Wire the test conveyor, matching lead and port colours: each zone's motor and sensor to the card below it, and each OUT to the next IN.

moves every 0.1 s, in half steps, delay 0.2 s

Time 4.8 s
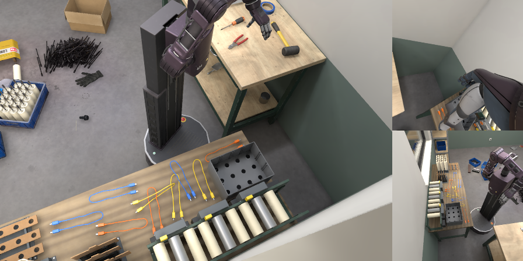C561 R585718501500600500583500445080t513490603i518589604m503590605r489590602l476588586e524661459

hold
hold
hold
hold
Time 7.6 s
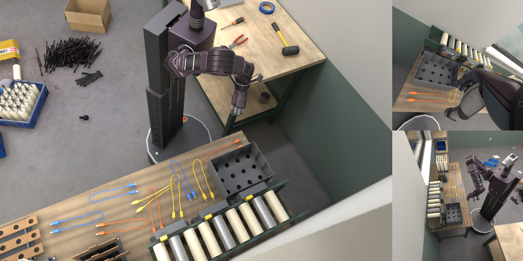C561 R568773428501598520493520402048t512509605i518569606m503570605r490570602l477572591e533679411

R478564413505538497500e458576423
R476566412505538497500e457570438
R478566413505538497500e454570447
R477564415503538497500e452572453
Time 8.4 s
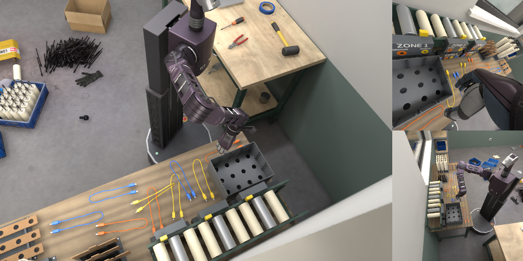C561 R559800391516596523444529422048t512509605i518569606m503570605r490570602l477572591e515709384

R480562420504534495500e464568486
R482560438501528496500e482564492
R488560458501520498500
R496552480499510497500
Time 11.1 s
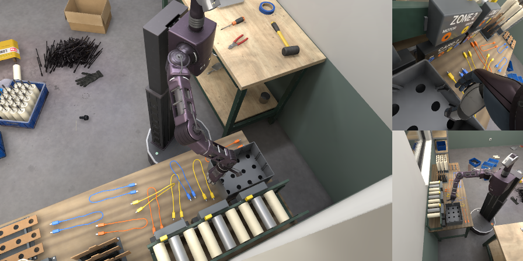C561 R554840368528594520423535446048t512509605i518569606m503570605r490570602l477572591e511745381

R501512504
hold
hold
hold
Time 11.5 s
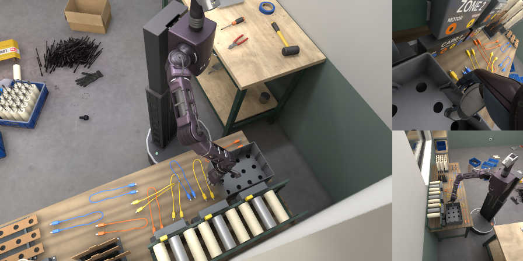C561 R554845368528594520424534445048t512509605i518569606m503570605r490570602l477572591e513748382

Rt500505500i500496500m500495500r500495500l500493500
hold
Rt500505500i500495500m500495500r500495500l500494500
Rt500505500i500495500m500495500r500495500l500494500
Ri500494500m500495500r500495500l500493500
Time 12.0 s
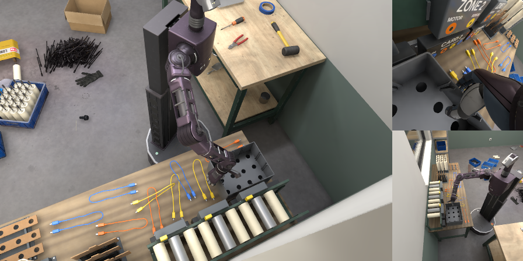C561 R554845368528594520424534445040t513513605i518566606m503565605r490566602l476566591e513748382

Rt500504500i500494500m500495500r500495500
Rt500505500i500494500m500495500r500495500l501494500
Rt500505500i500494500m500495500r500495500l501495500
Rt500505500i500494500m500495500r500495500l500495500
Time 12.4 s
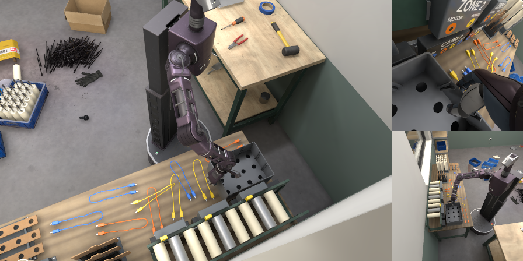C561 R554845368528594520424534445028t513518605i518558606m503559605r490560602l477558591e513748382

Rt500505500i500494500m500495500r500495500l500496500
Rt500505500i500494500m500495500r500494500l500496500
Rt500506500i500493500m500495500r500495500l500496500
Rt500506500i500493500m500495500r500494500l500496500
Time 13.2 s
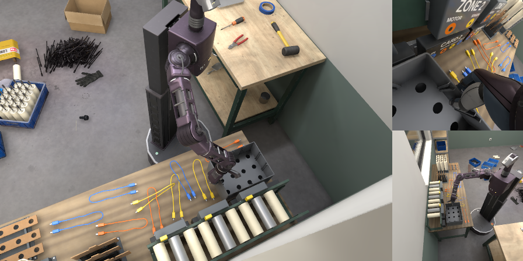C561 R554845368528594520424534445005t513530605i518549606m503547606r490547603l477548591e513748382

R501484504t501515494i499489497m500495497
R498470506t504529484i499481492m501490493r501495497
R494454511t505535476i498476488m501486492r501492496
R489442520t504534477
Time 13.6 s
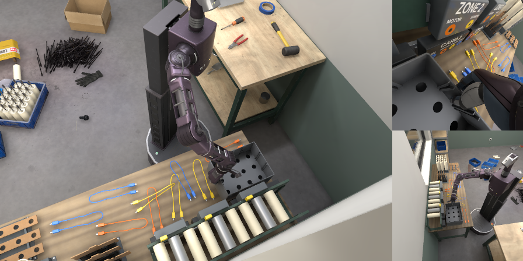C561 R554844368528594520424534445001t513534604i518549606m503547606r489544603l476544591e512748382

R484432530501500498500t503533478
R483418539t502533479
R483410539r501497498
R488406530
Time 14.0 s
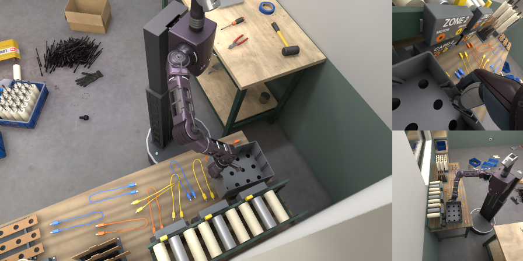C561 R551833372525595518423531445001t516535603i518549606m504547606r489541602l477543591e508742380

R493406521
R498406512m500485492r502495498
R500408506
R501414504e468444502
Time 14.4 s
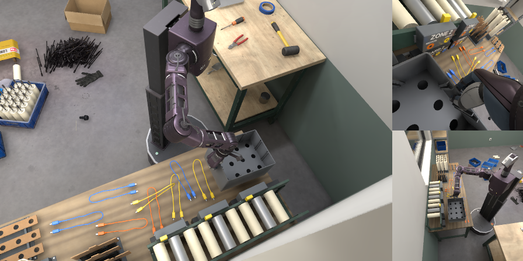C561 R549815377525595518423530444001t515535603i519549606m504548606r489542602l477543591e500733378

R501424504e482440505
R501438503t500533480e484452505
R501452503e482468505
R501466503e486478504
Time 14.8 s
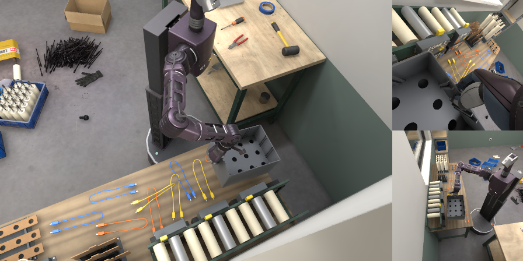C561 R549800377525595518423531445001t516535603i519549606m505548606r490541602l477543591e496723379

hold
R499490504
hold
R499494504505500491500
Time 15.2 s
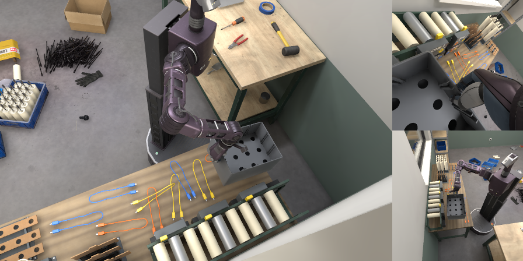C561 R549795377525595518423531445001t515535603i519549606m505548606r490541602l477543591e496718379

R499492504506500489500
R499492504504500489500
R499492504504500489500
R499494504t499532481
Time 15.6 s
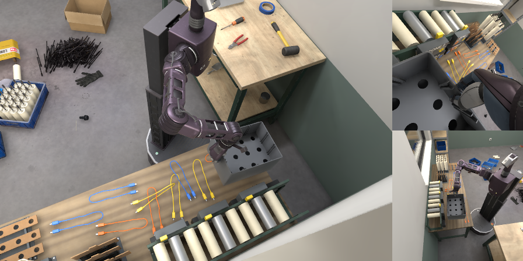C561 R549795377526595519423533445001t515535603i519549606m505548606r490541602l477543591e495718379

hold
hold
R499492504503500490500 B500500504
B499500511
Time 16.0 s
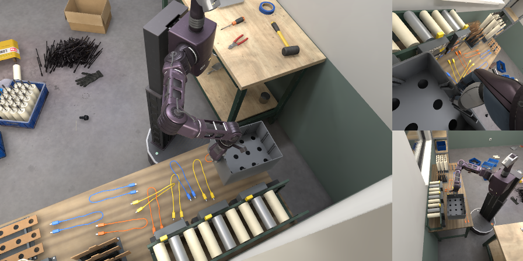C561 R549795377527594520423534445001t515535603i519549606m505548606r490541602l477543591e495718379

B498499519
B497499527
B497499534
B496499542
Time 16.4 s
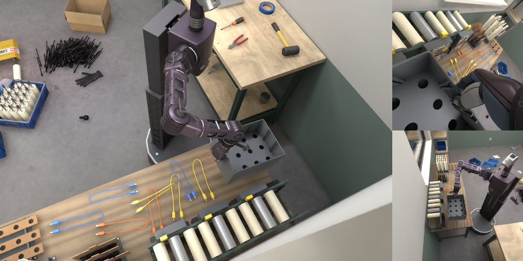C561 R553795379527594521426534442001t515535603i519549606m505548606r490541602l477543591e497718379

R499494504 B495499549
B495499556
Rt498532481m500484491 B495498561
B494498567
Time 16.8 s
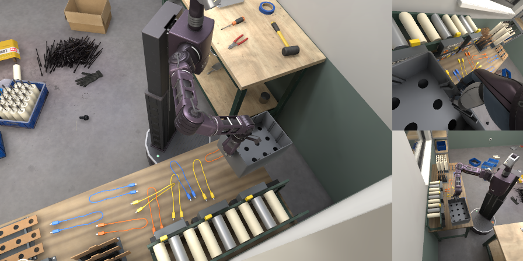C561 R566795387524594524434534434001t515535603i519549606m505548606r490541602l477543591e509718380

B493498573
B493498577
B493497580
B492497583
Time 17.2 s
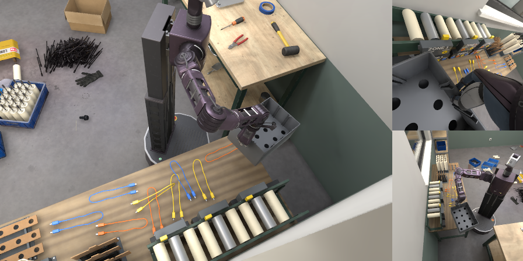C561 R585795402519594529448534422000t514535603i518549606m501546605r490541602l477543591e529718384

B492497585
B492498587
Rt498531481i498475487 B492498588
R499492504506500494500 B492498588
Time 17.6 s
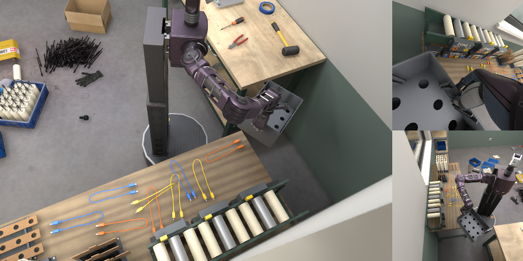C561 R602795425511594532468534412000t514535603i518549606m501546605r490541602l477543591e553718394

B492497588
B493497585
B493497583
Rt497531482 B493498580
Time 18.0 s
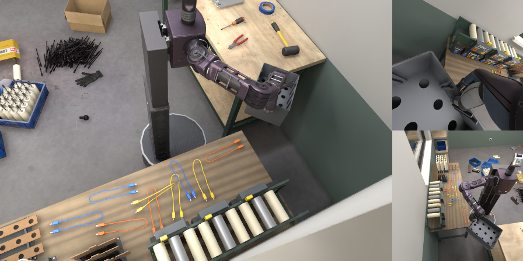C561 R614795453503594534491534406000t514535603i517549606m501546605r490541602l477543591e574718410

B492498578
B493498573
B494498567
B495498562
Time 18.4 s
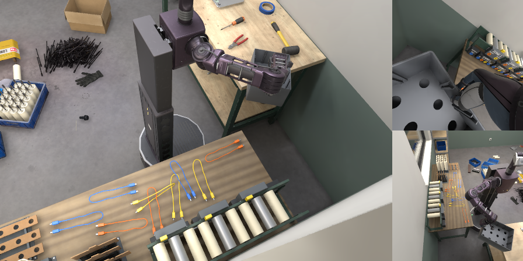C561 R619795480495594534513534407000t514535603i517549606m501546605r490541602l477543591e590718430

B495498556
B495498551
Rt497531482m503485491 B496499543
B497499536
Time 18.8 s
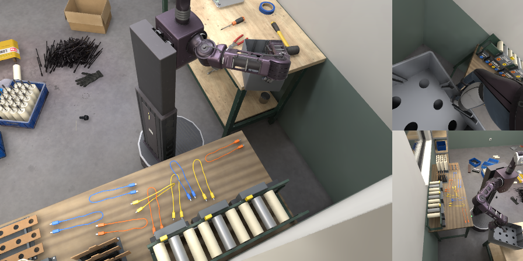C561 R618795501490594533529534411000t514535603i517549606m501546605r490541602l477543591e599718447

B497500528
B498500520
B499500512
Rm500485491
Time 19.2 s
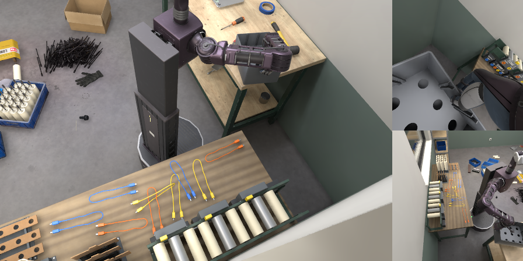C561 R616795513487594532538534414001t514534603i517548605m504547605r490541602l477543591e602718458

hold
hold
hold
R496492499508500502500
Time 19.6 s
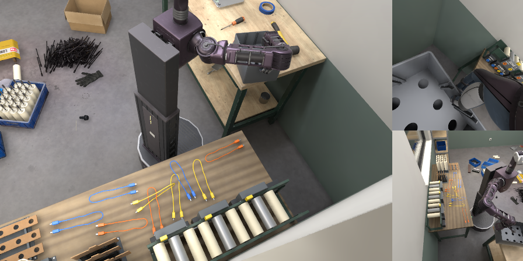C561 R616795514486594531539534414001t514534603i517549605m504547605r490541602l477543591e603718461

hold
R496494499
hold
hold
hold
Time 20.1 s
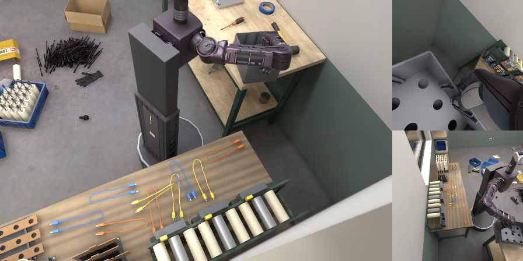C561 R616795514486594531539534414001t514534603i517549605m504547605r490541602l477543591e603718461

R492500491
R488510486
R489524488
R494532494
R496528499
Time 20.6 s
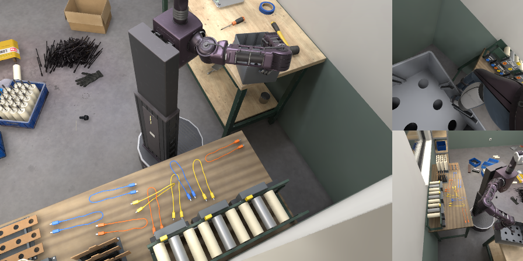C561 R615797513486594531539534414001t514534603i517549605m504547605r490541602l477543591e603719459

R497518501
R496506501
hold
hold
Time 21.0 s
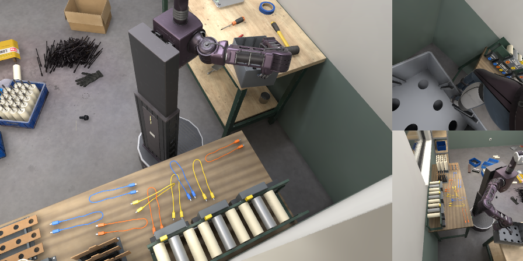C561 R615803512486594532539535415001t513535603i517548605m504547605r490541602l477543591e603722461

hold
hold
R498498499
R498504499
R496506501
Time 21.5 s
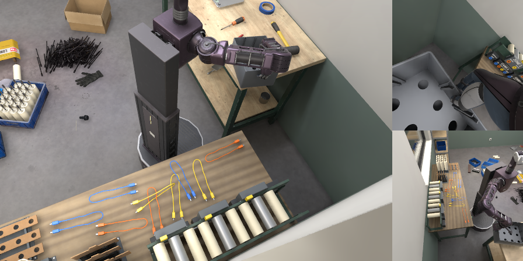C561 R615804512486594532539535415001t513534603i517548605m504547605r490541602l477543591e603722461

R496506501
R496506501
R496508501
R496510501
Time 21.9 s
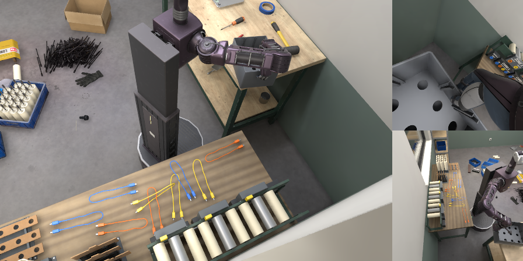C561 R615806512486593533539536415000t513534603i517548605m505547605r490541602l477543591e604723461

R496494499508500501500
R498494499506500502500
hold
R498494499502500501500
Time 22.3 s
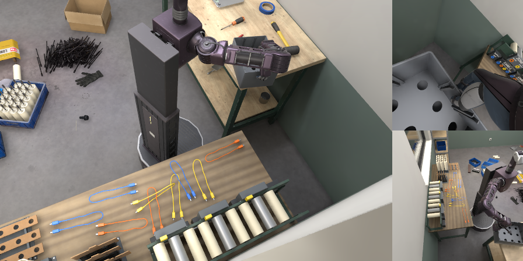C561 R614807512486593534538537416000t513534604i517547605m505546605r490540602l477543591e603724460

hold
hold
R496498501496500499500t500527486i499480490m500488494
Rt499512496i500491497m500495498r500498499
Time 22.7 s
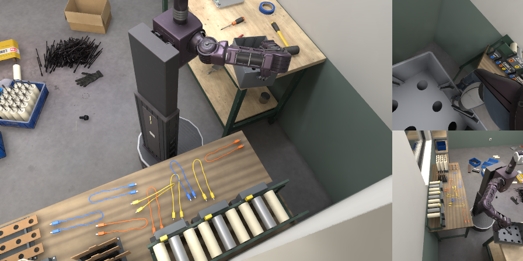C561 R615807512485593533538536415000t513534604i517547605m505546605r490540602l477543591e604724461

Rt500499500i500501500m500501500r500501500l500501500
Rt499498500i499503500m498503500r500503500l500503500
Rt499496500i499505500m499505500r500505500l499505500
Rt499485500i500514500m499514501r501517500l499516500
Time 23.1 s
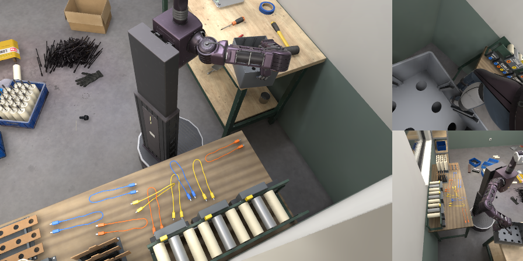C561 R615807512486594531538534414002t513533604i518548605m506546605r490541602l477543591e604723462

Rt499481500i500515500m499515501r500521501l500519500
Rt500486500i501511500r500516500
Rt500494500i500504500r499509500l501509500
Rm499502500
